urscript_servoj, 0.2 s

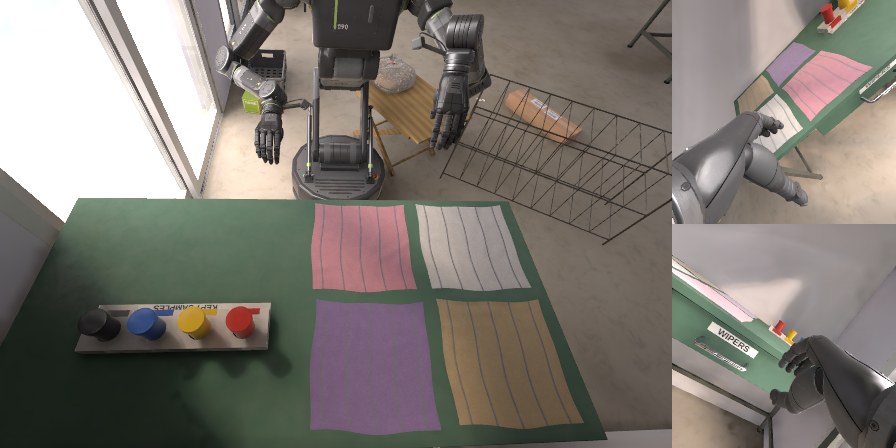R joints 10 44 -24 122 -20 -44 62, 526 -251 817, 67 0 -75, 75 0 67, 36, tips 15 22 125, 21 72 125, 4 73 126, -13 73 121, -28 75 109. L joints 69 26 -30 99 40 -105 27, 576 181 987, 0 0 -100, -99 14 0, 96, tips 15 12 123, 21 -106 124, 4 -106 125, -13 -107 122, -28 -104 102. Torso joints 219. Base. Camera 1234 -128 1529, -55 7 -83, 3 100 6
servoj([0.1748, 0.7642, -0.4253, 2.1231, -0.3478, -0.7697, 1.0816]) # right
rq_move(161) # right
set_thumb([0.015, 0.022, 0.125]) # right
set_index([0.021, 0.072, 0.125]) # right
set_middle([0.004, 0.073, 0.126]) # right
set_ring([-0.013, 0.073, 0.121]) # right
set_little([-0.028, 0.075, 0.109]) # right
servoj([1.2047, 0.4569, -0.5269, 1.7285, 0.7026, -1.8317, 0.4744]) # left
rq_move(0) # left
set_thumb([0.015, 0.012, 0.123]) # left
set_index([0.021, -0.106, 0.124]) # left
set_middle([0.004, -0.106, 0.125]) # left
set_ring([-0.013, -0.107, 0.122]) # left
set_little([-0.028, -0.104, 0.102]) # left
set_torso([0.219])
set_base([0.000, 0.000, 0.0000])

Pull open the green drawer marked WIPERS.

servoj([0.2002, 0.5925, -0.4831, 2.0478, -0.5209, -0.7458, 1.0741]) # right
set_index([0.021, 0.071, 0.125]) # right
set_middle([0.004, 0.073, 0.125]) # right
set_ring([-0.013, 0.073, 0.122]) # right
servoj([1.2047, 0.4572, -0.5259, 1.7297, 0.7035, -1.8324, 0.4748]) # left
set_base([0.000, 0.000, -0.0002])
